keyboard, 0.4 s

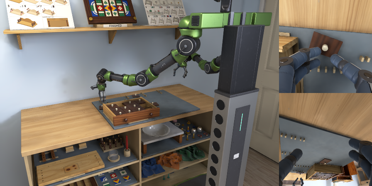R 378 545 2110, -28 87 -41, 83 0 -56, 83, tips 0 -51 146, 12 49 147, -12 50 146. L -310 640 1708, 0 100 -1, -44 1 90, 17, tips 0 18 146, 12 -16 146, -12 -16 146. Base. Camera 723, 0 32 95, 100 1 0

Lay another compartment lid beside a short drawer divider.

-
